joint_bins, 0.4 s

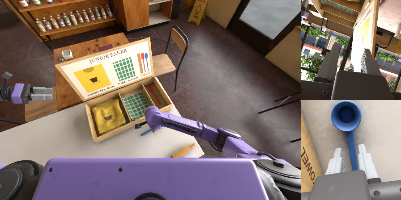R joints 29 22 107 105 -108 -114 168, 334 -13 37, 1 0 -100, -85 -53 0, 27. L joints 74 88 84 64 11 -101 113, 447 525 265, 31 -81 -50, 88 44 -17, 40. Torso joints 836. Base. Head 0 60. Camera 117 0 775, 50 0 -87, 0 -100 0

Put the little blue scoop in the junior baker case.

125 127 125 119 118 141 119 73 128 128 128 128 128 128 128 109 128 128 128 128 128 128
